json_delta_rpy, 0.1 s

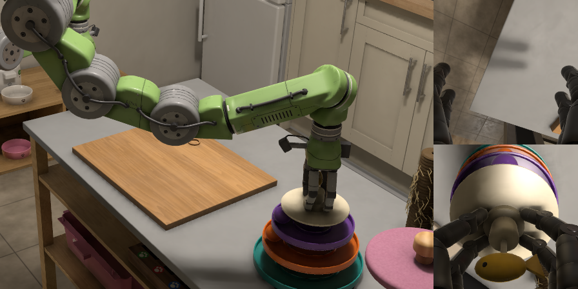R 443 -623 168, 0 0 -100, 76 65 0, 37, tips 20 -28 146, 18 25 147, -18 23 146, -18 -27 147. L 555 284 110, 0 0 -100, 20 -98 0, 126, tips 18 74 147, 18 -74 147, -18 -74 147, -18 74 147. Base. Camera -675 -1271 982, 67 56 -48, 66 -75 5

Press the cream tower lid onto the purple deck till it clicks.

{"right": {"position": {"x": 0.2, "y": -0.2, "z": 11.3}, "grip": 0.30, "thumb": {"thumb_x": 0.2, "thumb_y": -1.0, "thumb_z": 0.2}, "index": {"index_x": 0.0, "index_y": 1.8, "index_z": -0.1}, "middle": {"middle_x": 0.0, "middle_y": 1.8, "middle_z": -0.2}, "ring": {"ring_x": 0.0, "ring_y": -1.1, "ring_z": 0.4}}, "left": {"position": {"x": 0.2, "y": -0.3, "z": -0.1}}}
